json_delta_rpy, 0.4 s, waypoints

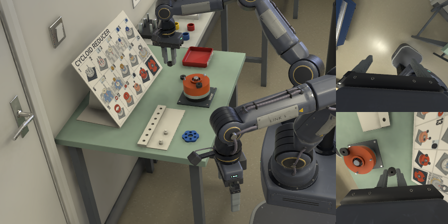R 584 -228 134, 0 0 -100, 100 -9 0, 23. L 202 461 200, 0 0 -100, 47 -88 0, 110. Base. Camera -10 1367 1186, 29 -74 -61, -95 -30 -9

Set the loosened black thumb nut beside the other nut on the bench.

{"right": {"position": {"x": 11.9, "y": -6.6, "z": -3.7}, "rotation": {"roll": -0.1, "pitch": 0.1, "yaw": -17.0}, "grip": 0.11}, "left": {"position": {"x": -0.2, "y": 0.1, "z": -0.2}, "rotation": {"roll": 0.0, "pitch": -0.1, "yaw": 0.0}}, "base": {"forward": 0.1, "left": 0.0, "turn_left": 0.0}}
